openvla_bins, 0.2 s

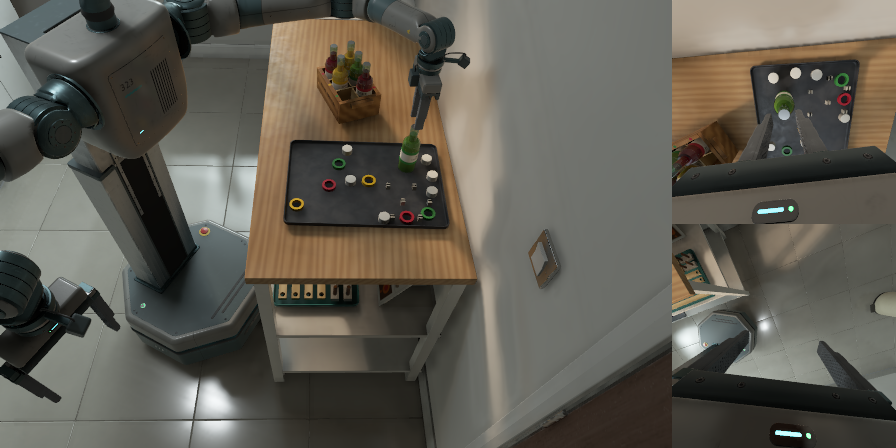R -432 229 794, -4 59 81, -45 71 -54, 128. L 230 -298 1320, -4 59 80, 8 80 -59, 42. Base. Camera 1941, 4 -59 -80

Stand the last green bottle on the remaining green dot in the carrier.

128 128 128 128 128 128 255 127 139 142 128 128 128 84 128 128 128
